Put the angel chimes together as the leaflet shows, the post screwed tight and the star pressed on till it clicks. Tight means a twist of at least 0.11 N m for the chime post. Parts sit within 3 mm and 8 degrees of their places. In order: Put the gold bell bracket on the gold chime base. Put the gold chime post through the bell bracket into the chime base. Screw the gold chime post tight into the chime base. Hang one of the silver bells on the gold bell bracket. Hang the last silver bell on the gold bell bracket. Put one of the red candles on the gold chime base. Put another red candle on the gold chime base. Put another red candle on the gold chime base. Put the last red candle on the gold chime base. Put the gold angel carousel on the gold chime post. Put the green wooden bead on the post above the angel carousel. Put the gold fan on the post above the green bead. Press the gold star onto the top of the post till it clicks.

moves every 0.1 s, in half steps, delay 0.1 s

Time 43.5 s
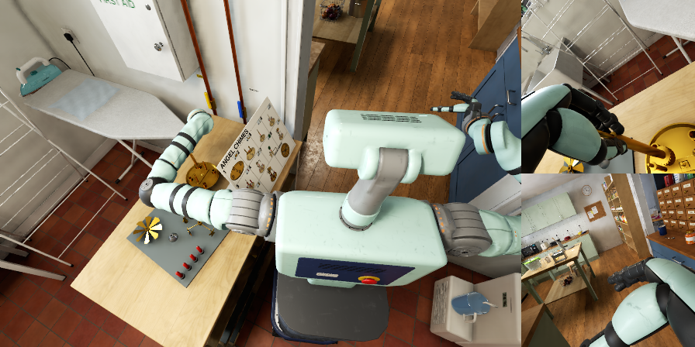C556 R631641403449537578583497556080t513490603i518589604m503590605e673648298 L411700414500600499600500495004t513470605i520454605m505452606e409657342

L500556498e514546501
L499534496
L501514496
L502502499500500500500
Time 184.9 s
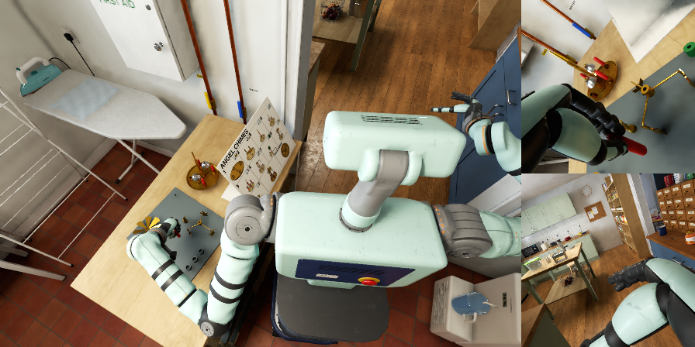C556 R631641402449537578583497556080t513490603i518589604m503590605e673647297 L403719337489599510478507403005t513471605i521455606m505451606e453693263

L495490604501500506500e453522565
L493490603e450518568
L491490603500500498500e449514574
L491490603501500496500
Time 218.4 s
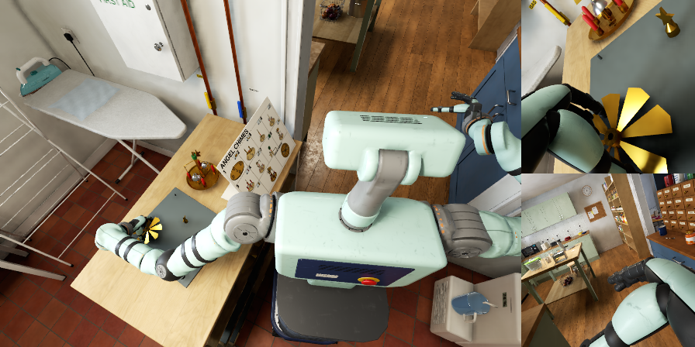C556 R630641403449537578583497556080t513490603i518589604m503590605e673647297 L362745348500600500479500402048t513503605i513421605m505463563e419687298

Lt500499500i500498500
Lt500499500
hold
Lt500497500i500504500
Lt500492500i500510500
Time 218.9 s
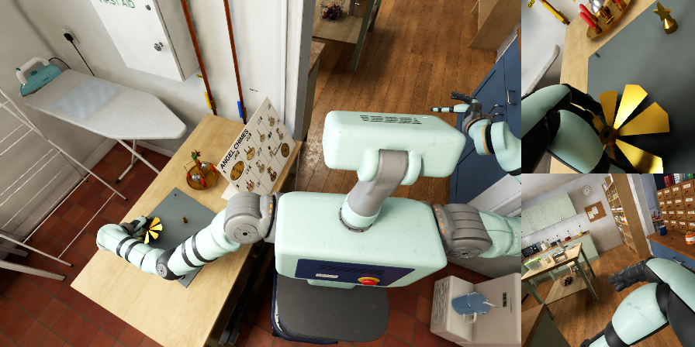C556 R630641403449537578583497556080t513490603i518589604m503590605e673647297 L363746348500600500479500402047t513501605i513420605m505463562e419687298

Lt500489500i500512500
Lt500489500i500512500
Lt500490500i500512500
Lt500491500i500511500
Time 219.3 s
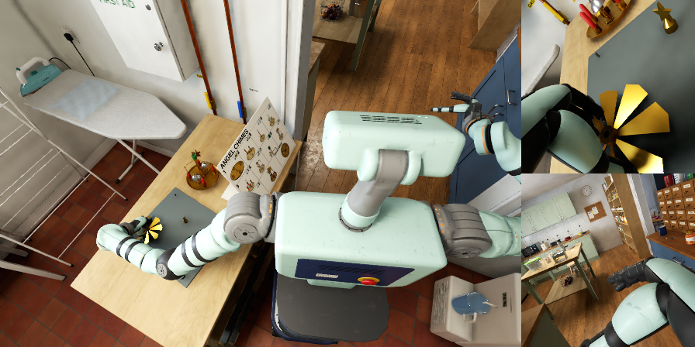C556 R630641403449537578583497556080t513490603i518589604m503590605e673647297 L363746348500600500479500402030t512491605i512433605m505463562e419687298

Lt500492500i500505500
Lt500495500i500503500
Lt501497499i501506499
Lt501497499i501508499m500500498
Lm500500497
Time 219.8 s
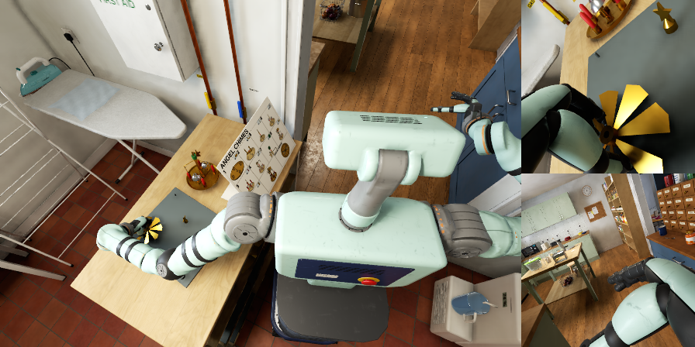C556 R630641403449537578583497556080t513490603i518589604m503590605e673647297 L363746348500600500479500402023t512486605i512438605m505464562e419687298

hold
Lt501496500m500500497
hold
hold
L502476499
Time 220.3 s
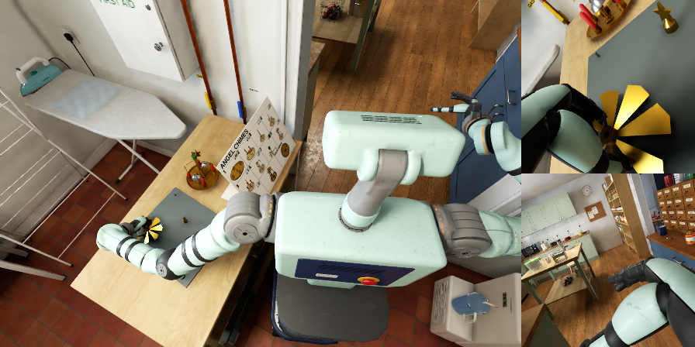C556 R630641403449537578583497556080t513490603i518589604m503590605e673647297 L363746348500600500479500402020t512485604i513441605m505464558e419687298

L502452500i500506499m500499499
L505424505
L511404513500498500500
L523404530500496500500e495476470
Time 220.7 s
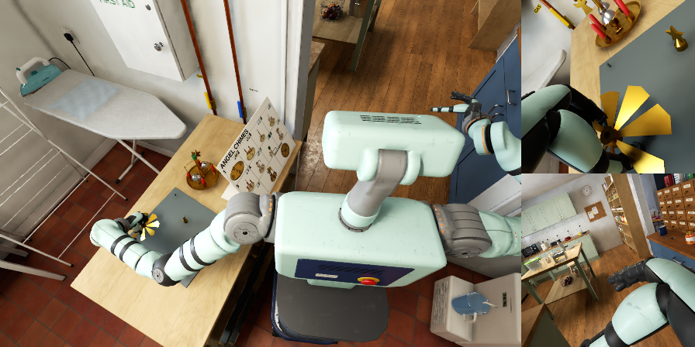C556 R630641403449537578583497556080t513490603i518589604m503590605e673647297 L363734348500600500479500402020t512486604i513443605m505463557e419684294

L537414548500496500500e495482480
L548430563500496498500e494486492
L556444574500496498500
L560452581500496498500
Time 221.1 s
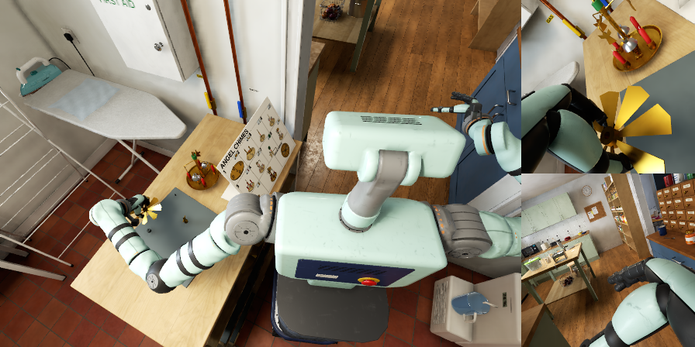C556 R630641402449537578583497556080t513490603i518589604m503590605e673647297 L372717360499600499482499402020t512486604i513443605m505463556e417680289

L562458583502496499500
L560460583
L560460581502496499500
L562458583e481488543
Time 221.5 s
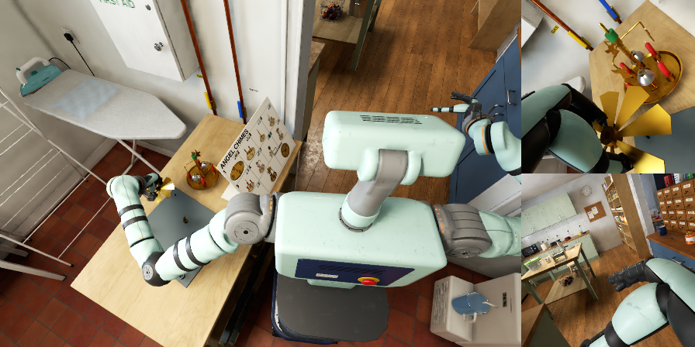C556 R630641403449537578583497556080t513490603i518589604m503590605e673647297 L385708377500600499485499401020t512486604i513443605m505463556e415677292

L562458583500496500500e481486551
L560458581
L560458581502498499500
L560458581502496499500
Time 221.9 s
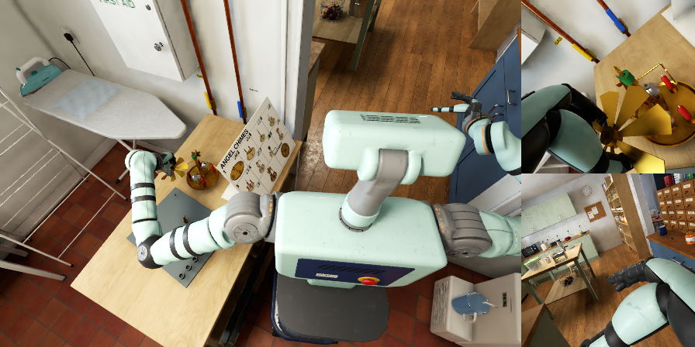C556 R630641403449537578583497556080t513490603i518589604m503590605e673647297 L398700395500600499488499401020t512486604i513443605m505463556e410673303

L559460578
L553474571502496500500
L543490558e499496553
L525506533e505512530
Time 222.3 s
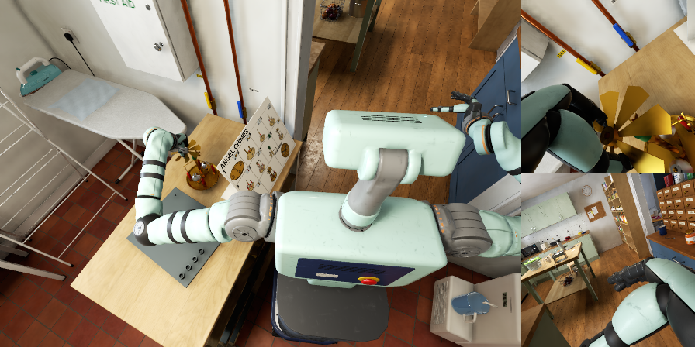C556 R630641403449537578583497556080t513490603i518589604m503590605e673647297 L410694412499600499491499400020t512486604i513443605m505463556e407667317

L508518510
L500512498
L501502496
hold
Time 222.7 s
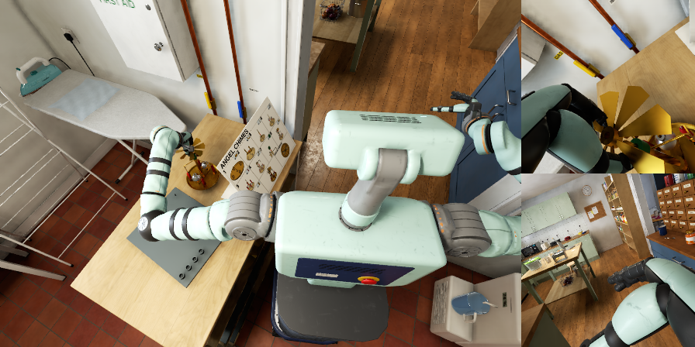C556 R630641403449537578583497556080t513490603i518589604m503590605e673647297 L412698414500600500491500400020t512486604i513443605m505463556e408669321

hold
L500506502500498498500
L500516502501498496500
L500516500501500496500
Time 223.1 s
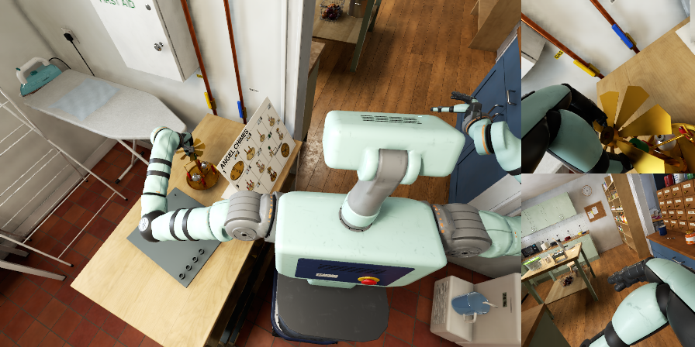C556 R631641403449537578583497556080t513490603i518589604m503590605e673647297 L412699415501600500492500400020t512486604i513443605m505463556e408670321

L500512498
L500516498
L500522498500500498500
L500522498
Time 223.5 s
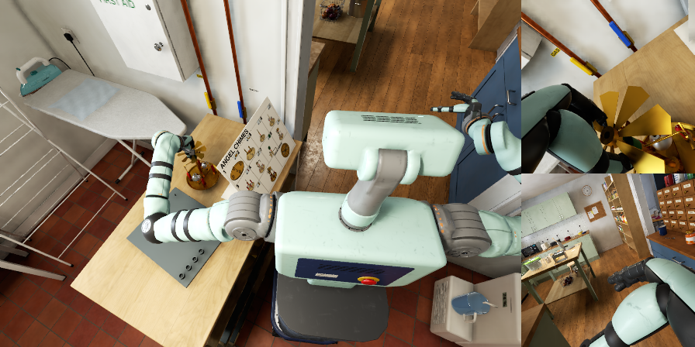C556 R630641403449537578583497556080t513490603i518589604m503590605e673647297 L412704415502600500491500400020t512486604i513443605m505463556e409673320

L500520498500500498500
L500512498
hold
hold
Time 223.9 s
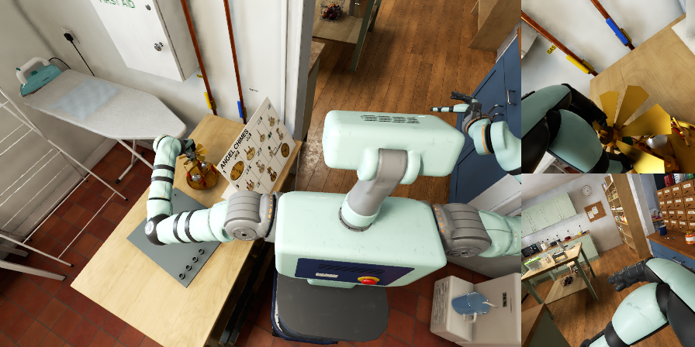C556 R630641403449537578583497556080t513490603i518589604m503590605e673647297 L412708415504600501491501400020t512486604i513443605m505463556e411676320

Lt501495500i501504500
Lt501499500i500498500m500500501
Lt501508500i500488501m500500502
Lt501513500i500481500m500501506
Lt500513500i500482500
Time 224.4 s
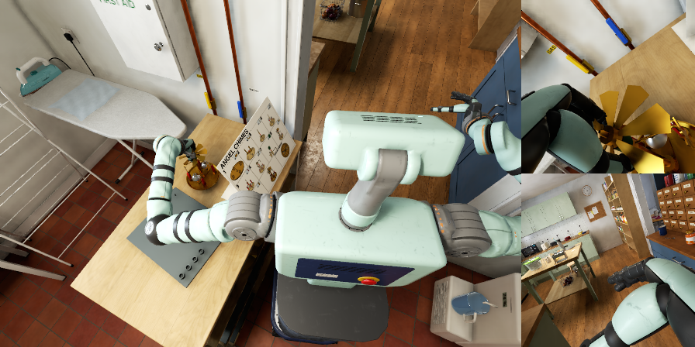C556 R630641403449537578583497556080t513490603i518589604m503590605e673647297 L412708415504600500491501400026t512488605i513437606m505463558e411676320

Lt500511500i500485499
Lt500508499i500494499
Lt500502500i500499500
Lt500499500i500502500
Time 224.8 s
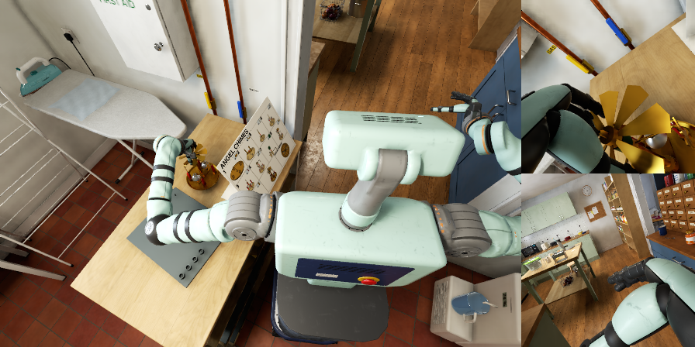C556 R630641403449537578583497556080t513490603i518589604m503590605e673647297 L412708415504600500491501400047t512501604i513420605m505464562e411676320

Lt500497500i500502500
hold
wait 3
L500478498
L500458498
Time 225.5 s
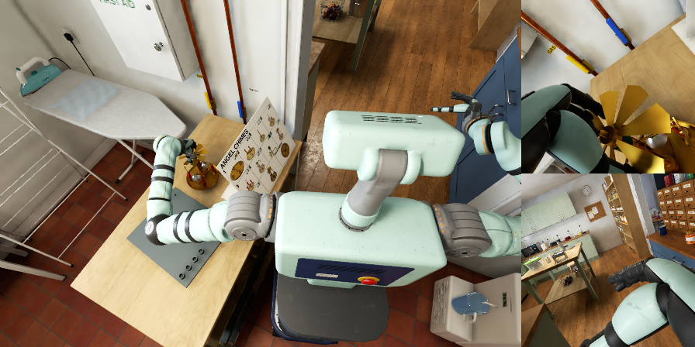C556 R630641403449537578583497556080t513490603i518589604m503590605e673647297 L412707415504600500491501400043t513499604i513422605m505464562e411676320

L502444499
L500440498e490474506
L500470498e497492503
L502504500
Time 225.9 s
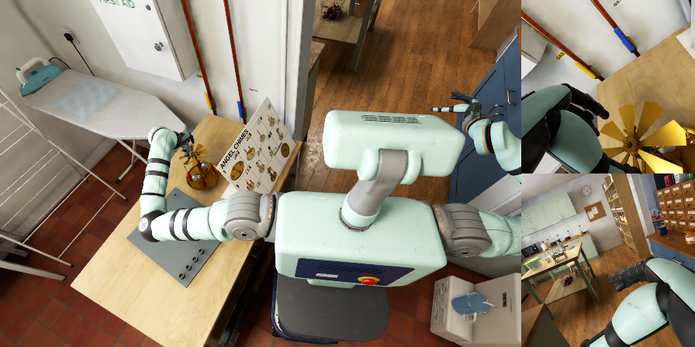C556 R630641403449537578583497556080t513490603i518589604m503590605e673647297 L412696415504600501491501400043t512499604i513422605m505464562e408670321

L500512500
hold
hold
hold
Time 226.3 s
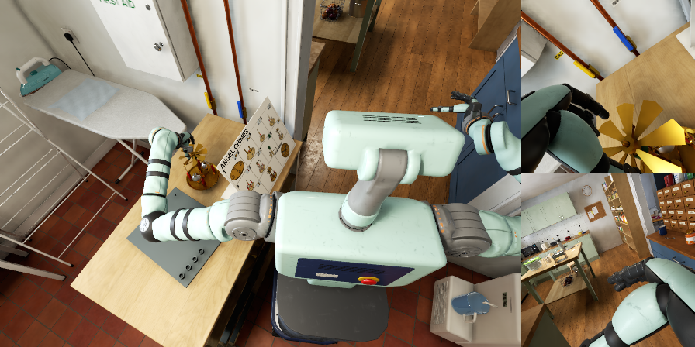C556 R630641403449537578583497556080t513490603i518589604m503590605e673647297 L412698415504600500491501400043t512499604i513422605m505464562e408671321

hold
Lt500502500i501498500m500500503
Lt500505500i503494500m499497518
Lt500509500i505492500m499479536
Lt500510499i505493500m500459538
Li505494499m501450525
Lm501466508
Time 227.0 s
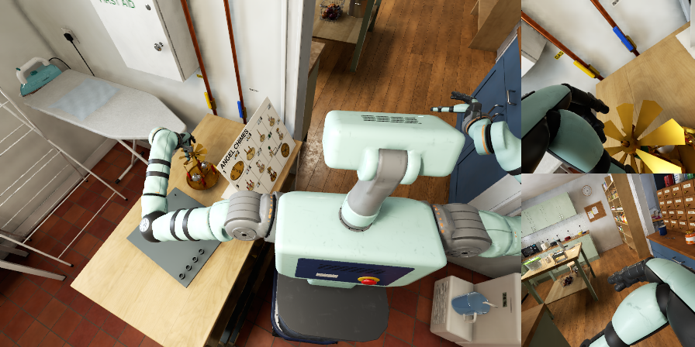C556 R630641403449537578583497556080t513490603i518589604m503590605e673647297 L412698415504600500491501400063t512507604i517414605m504448596e408671321

Lm501481501
hold
L500494498t500498500i500503500m500504500
L499480494502494500500t500492501i500508500m500511500
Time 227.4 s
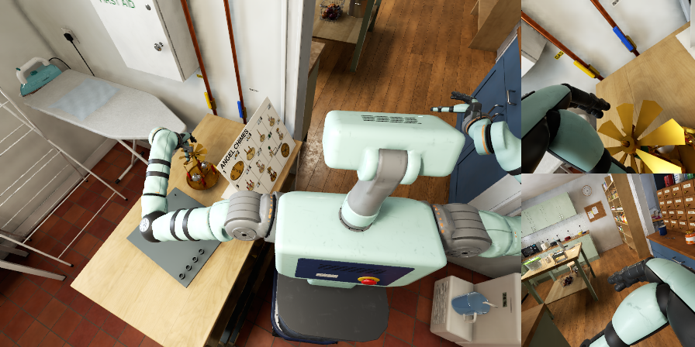C556 R630641403449537578583497556080t513490603i518589604m503590605e673647297 L412698415504600500491501400081t512510603i520413605m505412605e408671321

L498470485503488503500t500487501i500511500m500511500
L494478457509482506500t500485501m500512500
L491492430514478512500t500487500i500508499m500512500
L489502413515476516500t500488500i500511500m500512500e524538401
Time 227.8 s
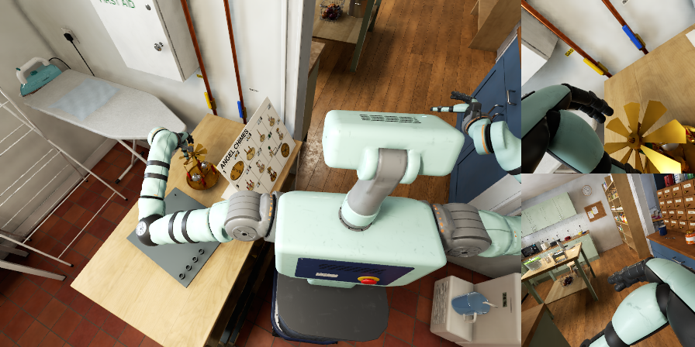C556 R630641403449537578583497556080t513490603i518589604m503590605e673647297 L411694411501600504500504400062t513499605i520424605m505423605e408670315

L486508406517474516500t500488500i500512500m500511500
L483512403513474514500t500495500i500505500m500505500
L481514403506472508500t500497500i500505500m500504500
L481514403499472498500t500501500i500501500m500501500
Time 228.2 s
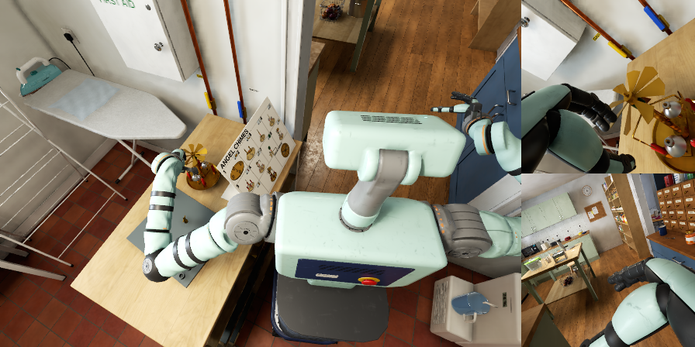C556 R630641403449537578583497556080t513490603i518589604m503590605e673647297 L408696391488598515517517403037t512486605i520435605m505437605e415678292

L482514407492474490500t500497499i500503499m500503499e537496425
L480520413487472485500t500499500i500502500m500501500e532492436
L481532419486472482500t500497500m500502500
L484548432487470485500t501491499i500504500m500504499
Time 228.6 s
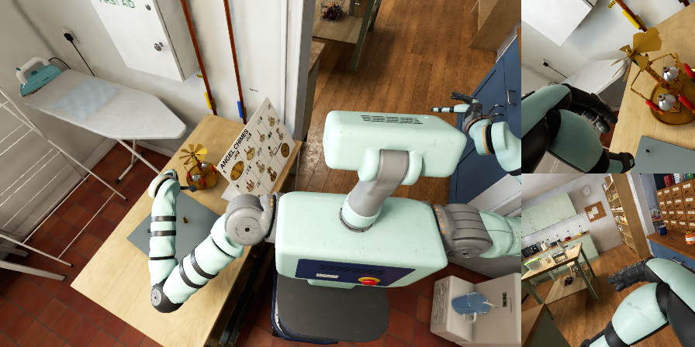C556 R631641403449537578583497556080t513490603i518589604m503590605e673647297 L404700371491599509538512408033t513484604i520438605m505439605e424679275

L487564445491468487500t500498500i500501500m500501500
L491580463494470492500t500501500m500498500
L495590480495470497500i500498500
L499586494497474497500e548560514
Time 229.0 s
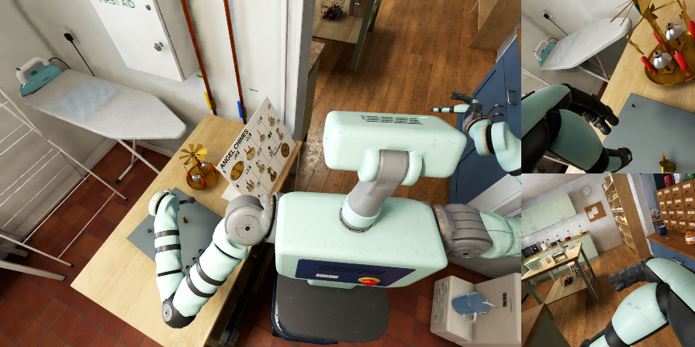C556 R631641402449537578583497556080t513490603i518589604m503590605e673647297 L401714358500600502559502419028t513481604i520440605m505440605e433683268

L502574500498482500500t500501500
L501554502498490501500
L500532500
L500514500
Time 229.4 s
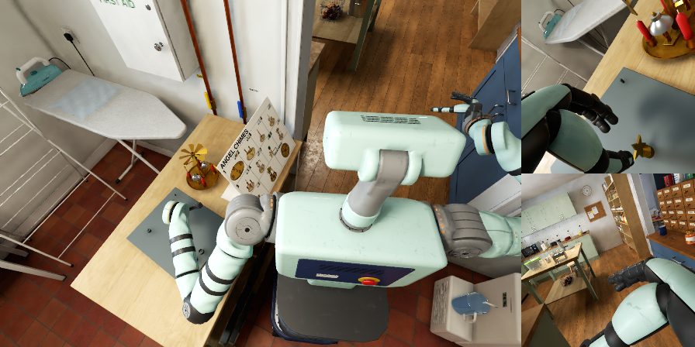C556 R631641403449537578583497556080t513490603i518589604m503590605e673647297 L401730357500600500570500428032t513483604i520438605m505438605e441693271

hold
hold
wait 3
L498498501
hold
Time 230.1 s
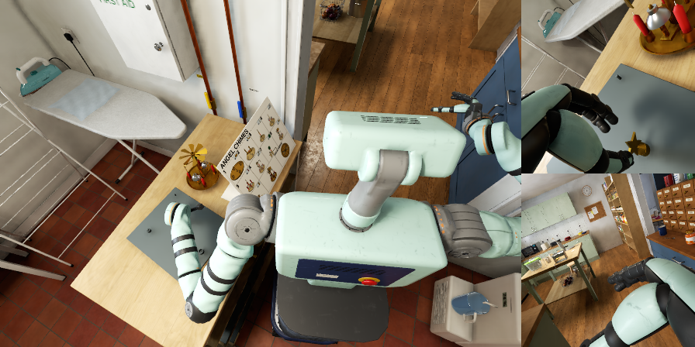C556 R631641403449537578583497556080t513490603i518589604m503590605e673647297 L401733357500600500570500428032t513483604i520438605m505438605e442694271

hold
L500496502
hold
hold
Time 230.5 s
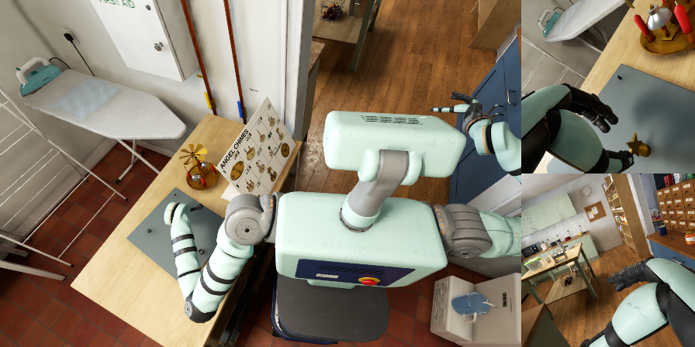C556 R631641403449537578583497556080t513490603i518589604m503590605e673647297 L401732357500600500570500428032t513483604i520438605m505438605e442694272

L500512500
L498524500
L498530501
L500534502
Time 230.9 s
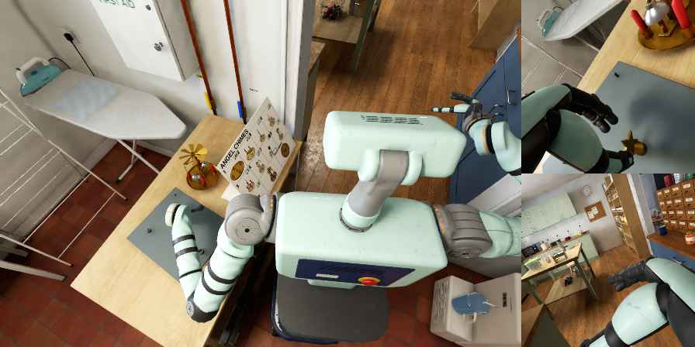C556 R631641403449537578583497556080t513490603i518589604m503590605e673647297 L400736357500600500570500428032t513483604i520438605m505438605e443695272

L500536500502498500500
L500534500
L500526500500500500500
L500518500
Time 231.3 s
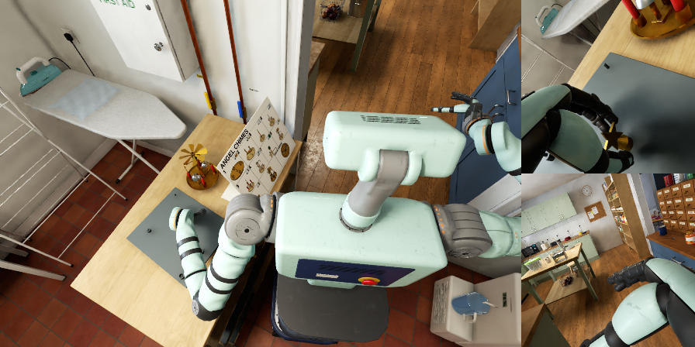C556 R631641403449537578583497556080t513490603i518589604m503590605e673647297 L400744357500600501570500429032t513483604i520438605m505438605e446698273

L500510500
hold
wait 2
Lt500495500i500504500m500505500
hold
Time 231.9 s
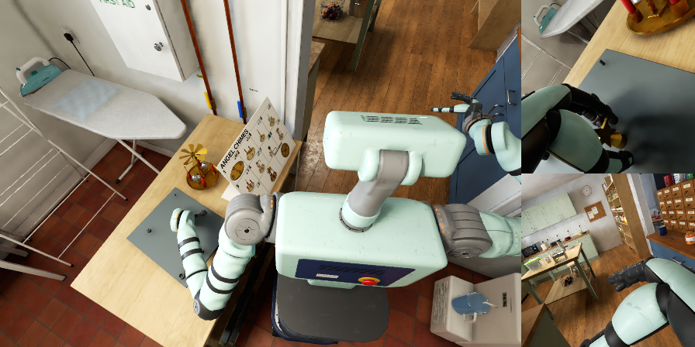C556 R631641403449537578583497556080t513490603i518589604m503590605e673647297 L400746357500600500570500429032t513483604i520438605m505438605e447698273

Li500504500m500505500
Lt500496500i500504500m500505500
Lt500497500i500504500m500505500
Lt500497500i500504500m500505500
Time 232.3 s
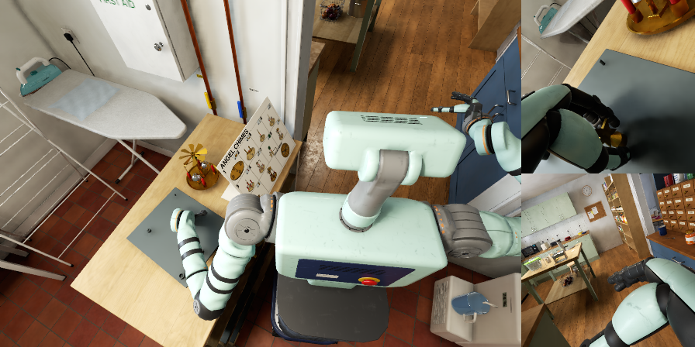C556 R631641403449537578583497556080t513490603i518589604m503590605e673647297 L400746357500600500570500429021t513478604i520443605m505445605e447698273

Lt500497500i500504500m500505500
Lt500496500i500504500m500505500
Lt500496500i500504500m500505500
Lt500496500i500505500m500503500
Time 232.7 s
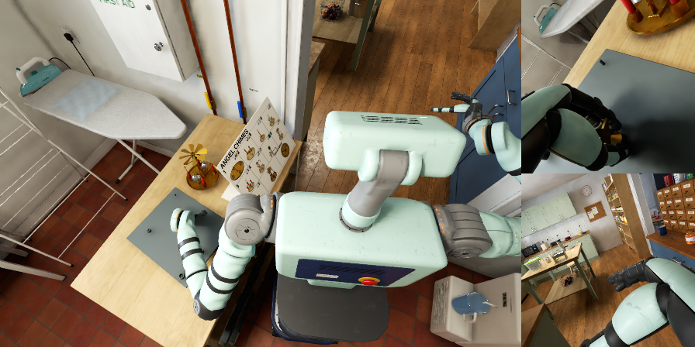C556 R631641403449537578583497556080t513490603i518589604m503590605e673647297 L400746357500600500570500429013t513474604i520448605m505450606e447698273

Lt500501500i500505500m500500499
Li500505500
Lt500496499i500501500m500503499
Lt500492498i500500499m500504499
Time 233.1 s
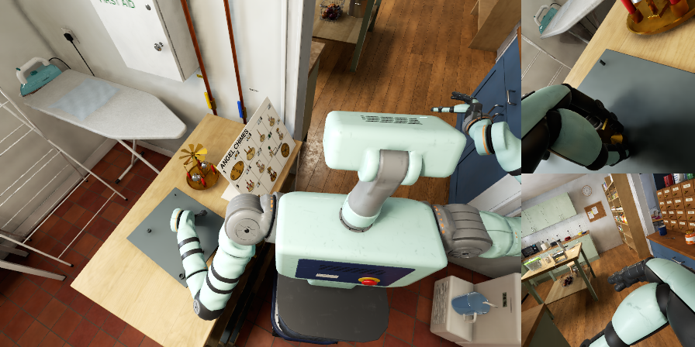C556 R631641403449537578583497556080t513490603i518589604m503590605e673647297 L400746357500600500570500429012t513476605i520452606m505450605e447698273

hold
Lt500494499
L500486502
L499466504501502502500i499502500
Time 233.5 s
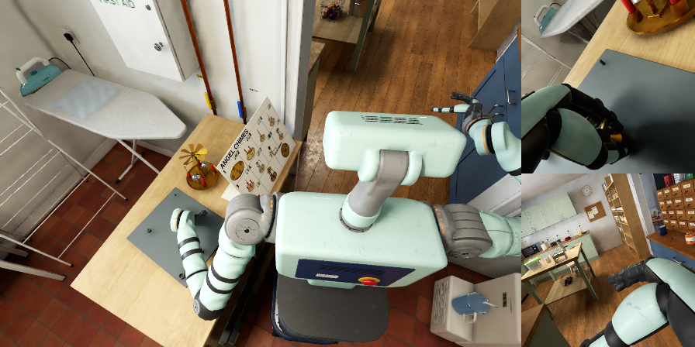C556 R631641403449537578583497556080t513490603i518589604m503590605e673647297 L400746357500600500570500429010t513473605i520451605m505451605e447698273

L496444516506506510500
L490424533511508521500
L486414548514512526500
L486412556516516527500
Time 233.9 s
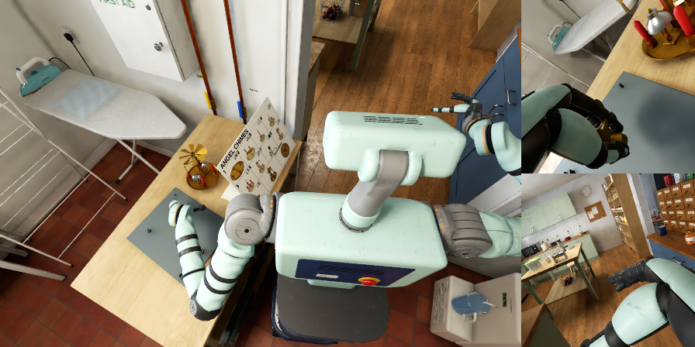C556 R631641402449537578583497556080t513490603i518589604m503590605e673647297 L399732362489599506566512426010t513474605i520451606m505451605e445697273

L487414563517516525500t500494498
L488418567514518520500i500502499m500504498
L492420572509518513500
L500422576505518505500
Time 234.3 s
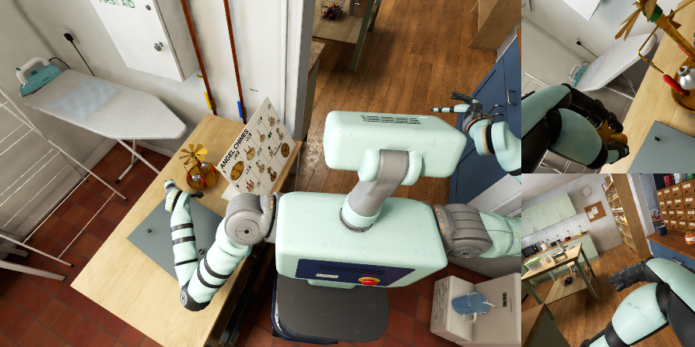C556 R631641403449537578583497556080t513490603i518589604m503590605e673647297 L396714377475595519552530420009t513473604i520451605m506451605e437695279

L511428581499518496500
L522436586491516487500
L534446589486512482500
L545454592481508479500
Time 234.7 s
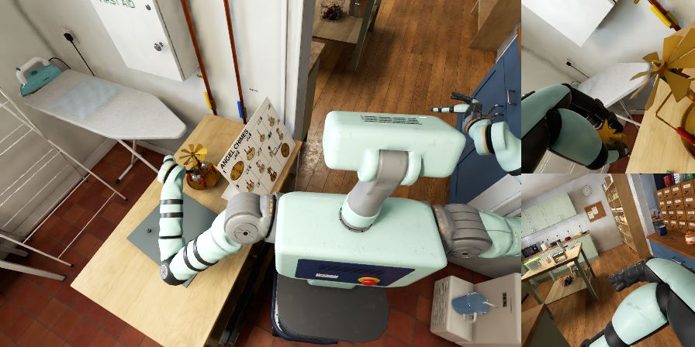C556 R630641403449537578583497556080t513490603i518589604m503590605e673647297 L399700395483597518543524413009t513473604i520452605m506451605e422689295

L551464587479504478500
L549474576478502480500
L538490555483500485500
L522508528492500492500
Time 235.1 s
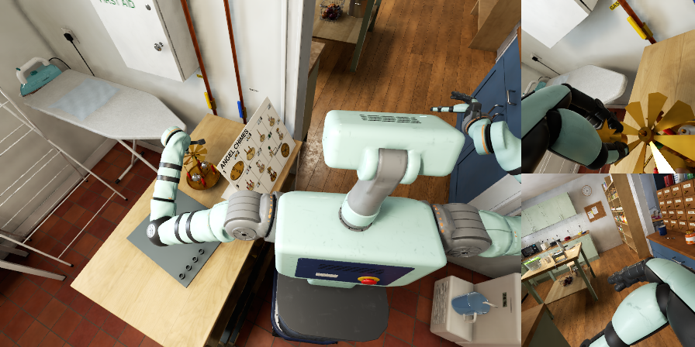C556 R630641403449537578583497556080t513490603i518589604m503590605e673647297 L410694413498600502543503410009t513473604i520452605m506451605e411677320

L509512506
L502504499
hold
L500498498
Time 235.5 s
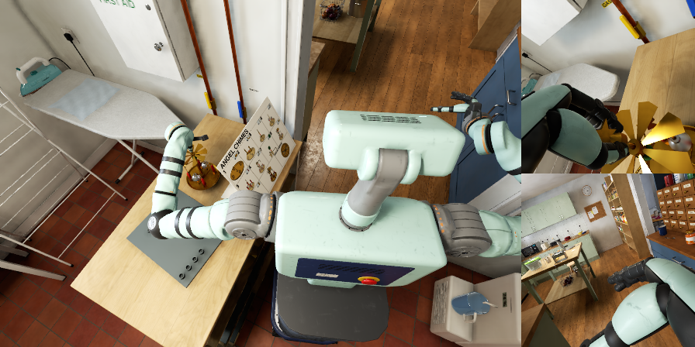C556 R630641403449537578583497556080t513490603i518589604m503590605e673647297 L412696415500600500543500410009t513473604i520452605m506451605e411676325

hold
hold
hold
L501496496
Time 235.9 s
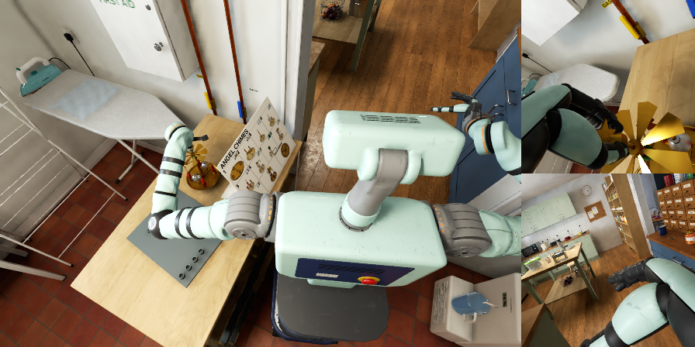C556 R631641403449537578583497556080t513490603i518589604m503590605e673647297 L412696415500600500543500410009t513473604i520452605m506451605e411676325

hold
hold
hold
L500506498
L501514496500500502500
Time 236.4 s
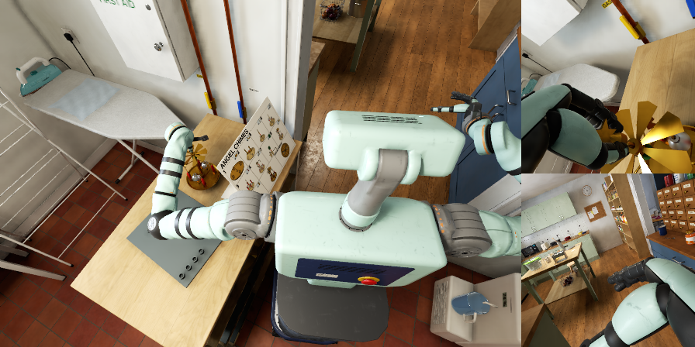C556 R630641403449537578583497556080t513490603i518589604m503590605e673647297 L412696415500600500543500410009t513473604i520452605m506451605e411676324

L501514496
L500512498t501494499m499505498
L500512498501500502500
L500510498
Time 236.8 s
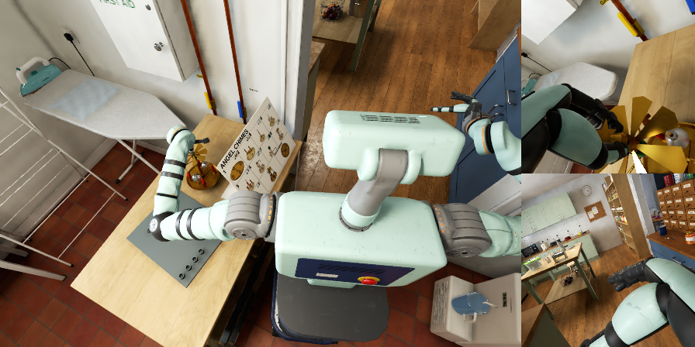C556 R630641403449537578583497556080t513490603i518589604m503590605e673647297 L412699414499600500543500410009t513473604i520451605m506451605e412678324

L500510498500500502500
L500508498500500502500
L502506499
hold
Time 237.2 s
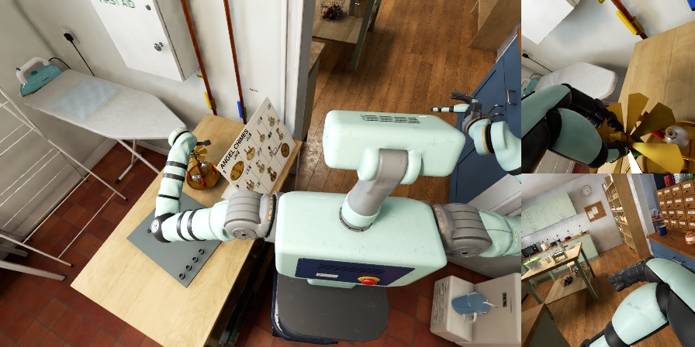C556 R631641403449537578583497556080t513490603i518589604m503590605e673647297 L412702415497600501543502410009t514473605i520451605m505452605e413679323

L500504498
hold
hold
hold
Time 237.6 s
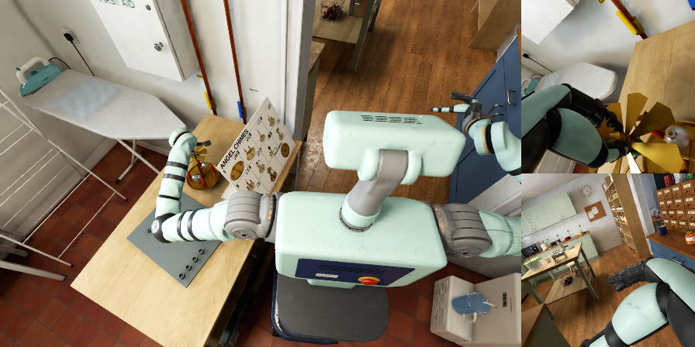C556 R631641403449537578583497556080t513490603i518589604m503590605e673647297 L412702415497600501543502410009t514473605i520451605m505452605e413680323

L500498498t499496499
L500492498t499497499i500501500m500503499
hold
Lt499498499m500503499
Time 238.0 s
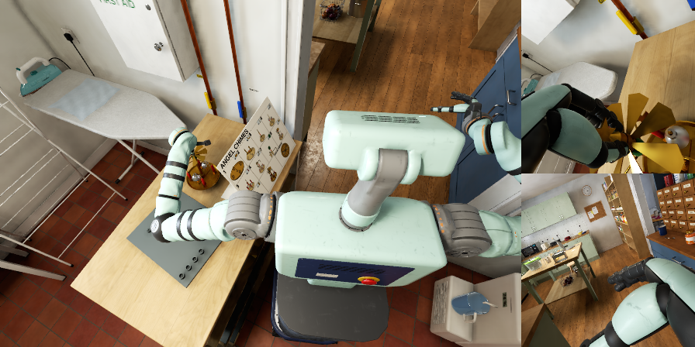C556 R630641403449537578583497556080t513490603i518589604m503590605e673647297 L412701415497600500543502410009t514473605i520451605m505451605e413679323

Lm500502499
hold
Lt499498500i499500500m500502500
Lt500499500i500501500m500501500
Lt500501500i500499500m500499500
Lt500501500i500499500
Lt500502500i500498500m500498500
Lt500503500i500497500m500498500
Lt500506500i500493500m500493500
Lt500510500i500488500m500488500
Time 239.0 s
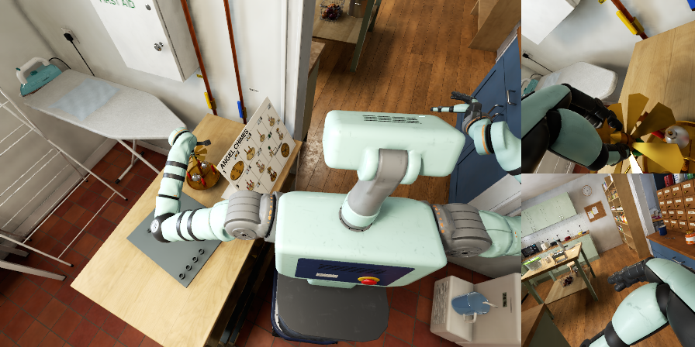C556 R630641403449537578583497556080t513490603i518589604m503590605e673647297 L412701415497600500543502410015t514476605i520448606m505448606e413679323

Lt499511500i500487500m500487500
Lt499507500
hold
hold
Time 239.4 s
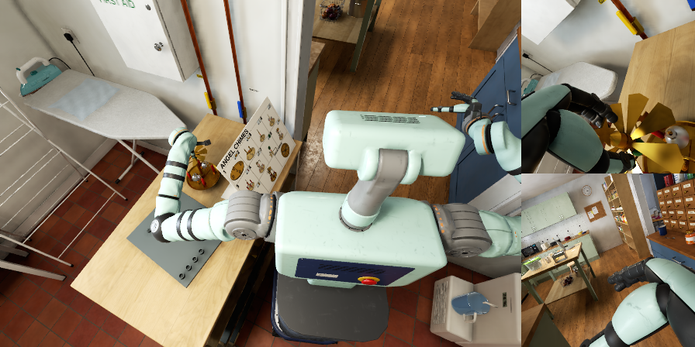C556 R631641403449537578583497556080t513490603i518589604m503590605e673647297 L412701415497600500543502410039t513486605i520435606m505435606e413679323

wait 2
L500494498
L500478498e499496504
L500458498
L499434496503500503500
